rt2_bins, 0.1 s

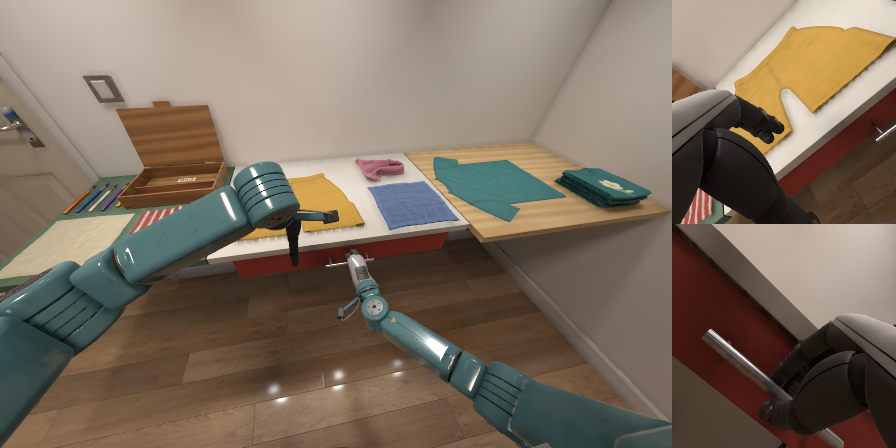R 626 -162 34, 71 -2 -70, 70 -2 71, 13, tips 15 34 125, 21 61 125, 4 61 126. L 539 4 271, 0 0 -100, -100 0 0, 96, tips 15 12 123, 21 -106 124, 4 -106 125. Base. Head -12 42. Camera 177 -17 635, 73 -16 -67, -21 -98 0

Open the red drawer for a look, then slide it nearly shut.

0 128 128 128 128 128 128 245 128 130 128 128 128 128 128 129 128 128 128 128 128 128 128 0 128 128 128 128 128 128 128 128 128 128 128 128 128 128
